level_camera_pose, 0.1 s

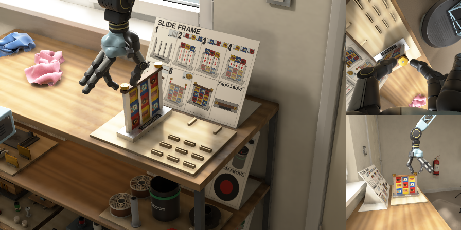R -179 855 1574, 0 100 1, -94 1 -34, 33, tips 0 -29 176, 30 125 156, 0 27 179, -30 122 159. Camera 1075, -2 53 85, 100 3 0
R455714643500600501406501466033t500500500i500500500m500500500r500500500

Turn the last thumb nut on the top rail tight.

R455714643500600501405501468029t500503500m500496500r500503497
